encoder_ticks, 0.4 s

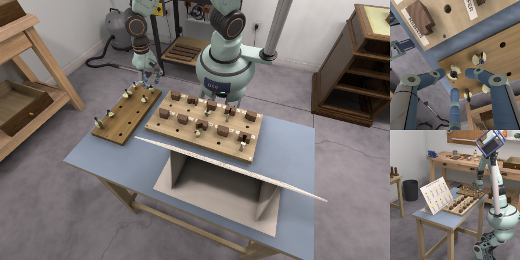R joints 41 13 123 11 37 7, 277 -251 69, 0 0 -100, 55 -83 0, 42, tips 0 -29 147, 25 15 147, -25 14 147. Torso joints 215. Base. Camera 845 191 612, -57 -23 -79, -36 93 -1
2510,2191,3451,2176,2467,2130,42,0,-29,147,25,15,147,-25,14,147,215,0,0,2048

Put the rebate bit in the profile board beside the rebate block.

2512,2196,3451,2171,2462,2131,42,0,-29,147,26,15,147,-25,14,147,215,0,0,2048
